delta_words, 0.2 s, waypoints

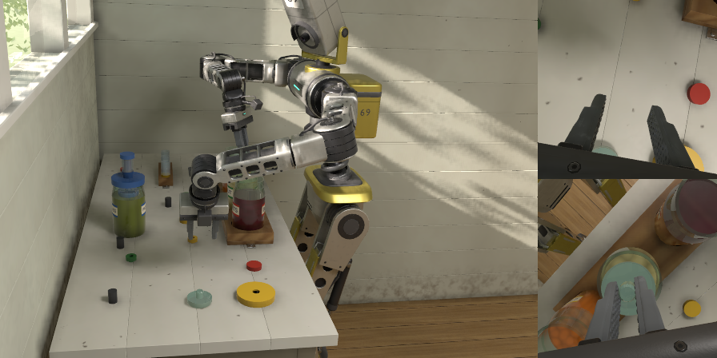R -48 530 1690, 24 97 -10, -39 0 -92, 17. L -128 623 1290, -6 91 41, 99 0 16, 46. Base. Camera 750, 2 34 94, 100 -5 0

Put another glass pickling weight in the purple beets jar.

R left 1 tipaway 0 close 17 L right 4 down 56 near 104 tipnear 9 ccw 8 tipright 2 B500500500
